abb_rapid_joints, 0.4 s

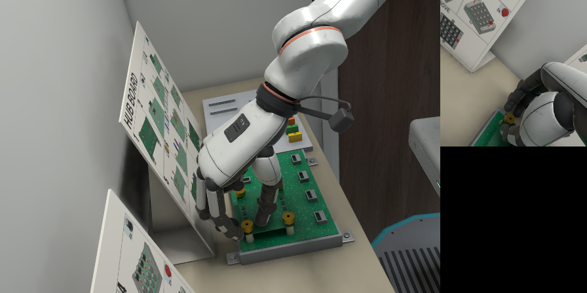R joints -32 7 109 -27 35 18, 578 305 61, 0 -1 -100, 95 30 -1, 24, tips 22 44 177, 34 89 178, 9 89 178, -14 57 94, -30 56 84. Torso joints 393. Camera 529 809 561, 11 -82 -57, -99 -2 -17
MoveAbsJ [-31.8,6.8,108.8,-27.0,34.8,18.3], vmax, fine, tool0;
g_MoveTo 23.6;
Set_thumb [21.6,44.0,176.5];
Set_index [33.5,88.7,178.4];
Set_middle [9.3,89.0,178.1];
Set_ring [-13.9,57.4,94.0];
Set_little [-30.0,55.6,84.4];
Set_torso [392.6];

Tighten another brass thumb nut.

MoveAbsJ [-26.0,7.4,108.1,4.4,33.1,-27.9], vmax, fine, tool0;
g_MoveTo 23.4;
Set_thumb [21.5,44.2,176.5];
Set_index [33.5,88.9,178.1];
Set_ring [-14.0,57.5,94.0];
Set_little [-30.4,55.7,84.1];
